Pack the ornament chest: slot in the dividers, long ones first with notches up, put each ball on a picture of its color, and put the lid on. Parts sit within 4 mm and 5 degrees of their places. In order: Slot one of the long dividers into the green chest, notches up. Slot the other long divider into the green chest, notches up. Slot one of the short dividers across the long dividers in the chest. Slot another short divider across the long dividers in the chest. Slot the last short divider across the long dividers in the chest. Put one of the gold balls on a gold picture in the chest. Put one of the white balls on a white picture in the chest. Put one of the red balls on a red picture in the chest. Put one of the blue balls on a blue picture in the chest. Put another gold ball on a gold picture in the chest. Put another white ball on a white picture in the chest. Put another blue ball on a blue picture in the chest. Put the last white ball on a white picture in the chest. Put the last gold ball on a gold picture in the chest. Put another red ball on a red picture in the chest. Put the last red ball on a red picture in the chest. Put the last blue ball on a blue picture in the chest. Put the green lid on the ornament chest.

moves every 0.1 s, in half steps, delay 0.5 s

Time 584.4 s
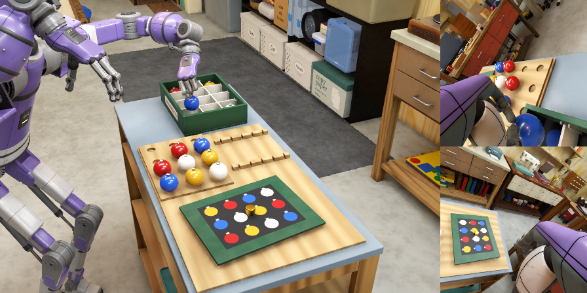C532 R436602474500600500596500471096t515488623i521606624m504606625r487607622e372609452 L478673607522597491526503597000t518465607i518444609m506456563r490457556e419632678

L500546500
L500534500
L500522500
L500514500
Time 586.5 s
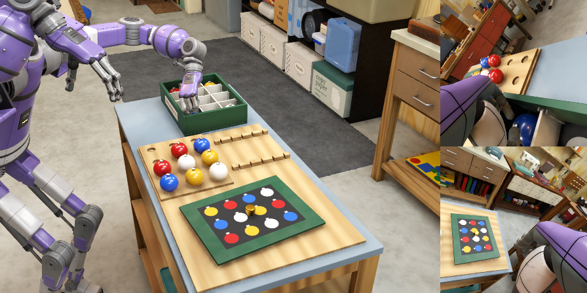C532 R436602474500600500596500471096t515488623i521606624m504606625r487607622e372609452 L478689607519598491531503595006t518468606i518438609m506457571r490459561e421637676

L522484397499482497500
L523496390499478497500
L523500390499478497500
L525502392499478497500
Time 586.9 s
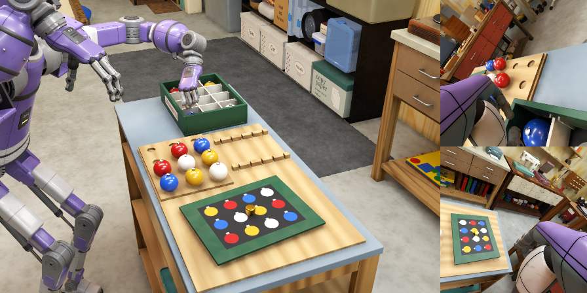C532 R436602475500600500596500471096t515488623i521606624m504606625r487607622e372609452 L479678601519598491529503596006t518468606i518438608m506457574r490460566e424635673

L523500390498478496500
L523500395498478496500e541498427
L524502398498478496500e539494423
L521504410499480497500e530496430
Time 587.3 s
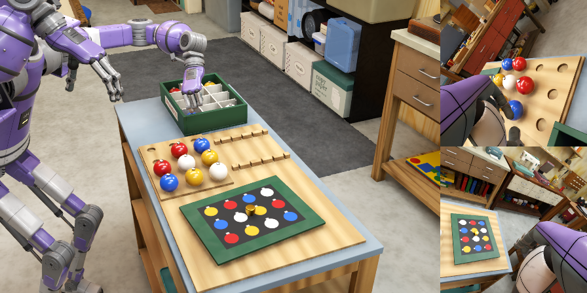C532 R436602474500600500596500471096t515488623i521606624m504606625r487607622e372609452 L484676582521598494517503598006t518468606i518438608m506457574r490460566e435636662

L514510425498482499500e523502437
L512516449498486499500e514504457
L506522471
L504514486499498497500
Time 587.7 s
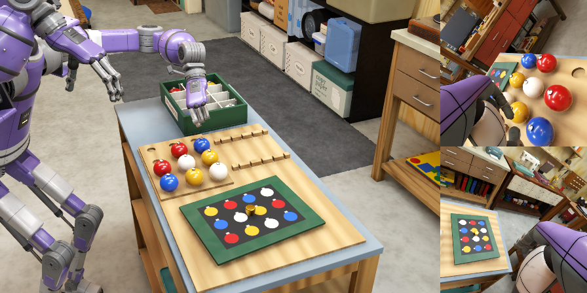C532 R436602474500600500596500471096t515488623i521606624m504606625r487607622e372609452 L489676559524597497502503600006t518468606i518438608m506457574r490460566e444636646

hold
hold
hold
L504516500
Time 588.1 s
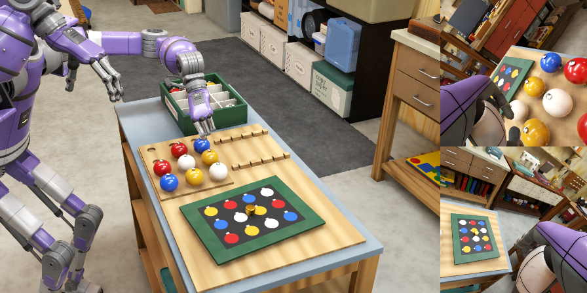C532 R436602474500600500596500471096t515488623i521606624m504606625r487607622e372609452 L492679545524597499490504599006t518468606i518438608m506457574r490460566e447637636

L507530500
L508538498
L508534498
L505532499
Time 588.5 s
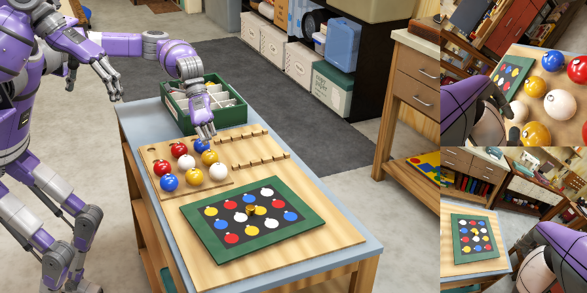C532 R436602474500600500596500471096t515488623i521606624m504606625r487607622e372609452 L492679544525597499490504599006t518468606i518438608m506457574r490460566e447637635

L505524499
hold
L502504501
hold
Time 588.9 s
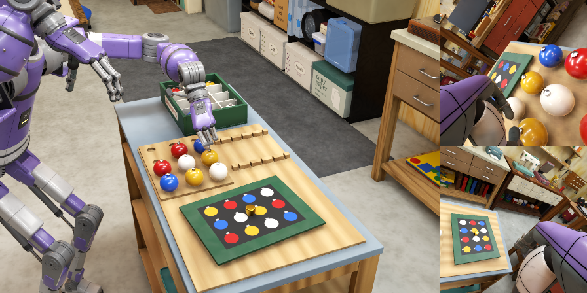C532 R437602474500600500596500471096t515488623i521606624m504606625r487607622e372609452 L493685544525597499490504599006t518468606i518438608m506457574r490460566e447640634

hold
Lt500498501i500503500
L500502500t500496501i501505500
Li501505500
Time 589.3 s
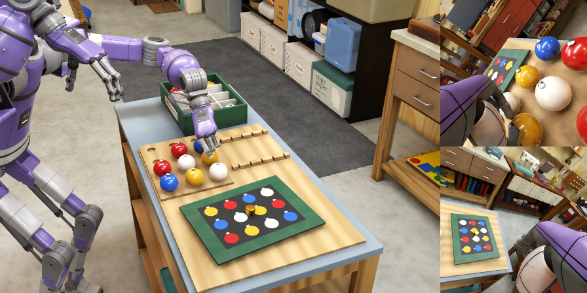C532 R436602474500600500596500471096t515488623i521606624m504606625r487607622e372609452 L494689544525597499490504599005t518468606i518438608m506457574r490460566e447642634

Li500505500
Lt500503500i500505500
L502504501t500501499i500502499r500500499
Lt501497498i501502498m500500498r500500497
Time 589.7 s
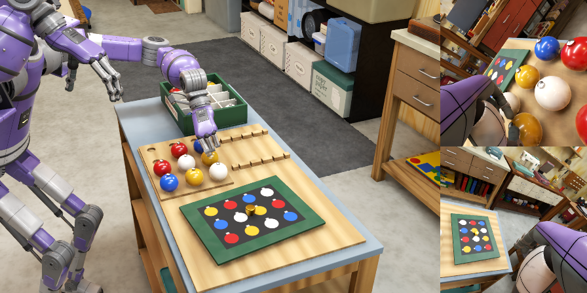C532 R436602475500600500596500471096t515488623i521606624m504606625r487607622e372609452 L494689544525597499490504599003t517466606i518441608m506457574r490460566e447642634

Lt501494497i501502498m500500497
Lm500500497r500500497
L502494501t500495498i500505498m500500497r500500497
L502482501m500500497
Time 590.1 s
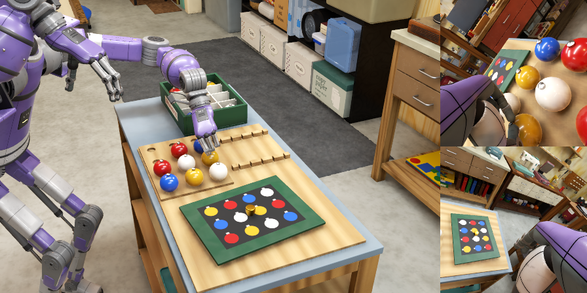C532 R436602474500600500596500471096t515488623i521606624m504606625r487607622e372609452 L494689544525597498490504599001t517467606i519445608m506457574r490460566e447642634

L500464500m500500497r500500497
L499448502
L497428510500498500500m500500497r500499497e503462511
L494416522499496502500e499454525
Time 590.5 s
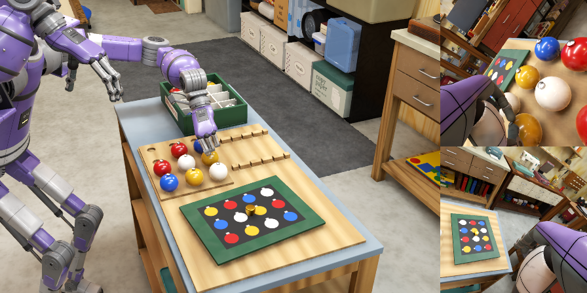C532 R436602474500600500596500471096t515488623i521606624m504606625r487607622e372609452 L494689544525597499490504599000t518465605i519444607m507457571r490460563e447642634

L484432554499494502500m500500497r500499498
L474464582502492501500
L471484599500492500500m500499498r500499498
L470496601499492502500
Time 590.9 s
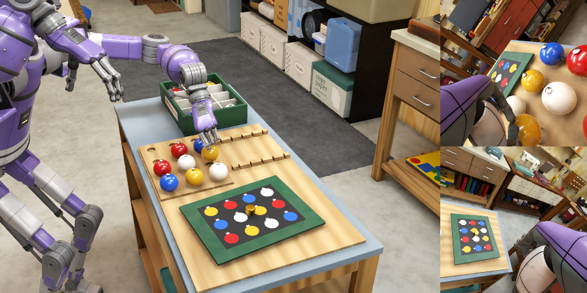C532 R436602474500600500596500471096t515488623i521606624m504606625r487607622e372609452 L494678545525597499489504599000t518465606i519444608m507457567r490459559e447637635

L469502603501492503500
L469502603501494503500
L468502604502494501500
L469500603500492500500e428486578
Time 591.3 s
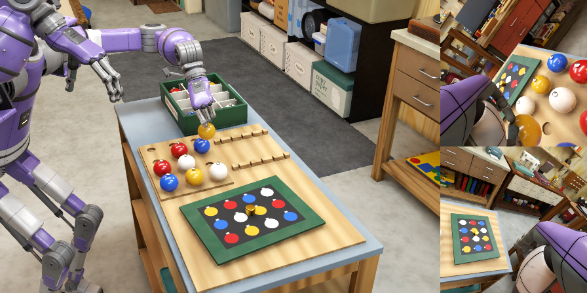C532 R436602474500600500596500471096t515488623i521606624m504606625r487607622e372609452 L490668557525597500485504599000t518465606i519444608m507456564r490458557e443632649

L469502603501492503500e425482572
L471500604501492503500e418480568
L470502605501494503500e417484558
L468500604500494500500
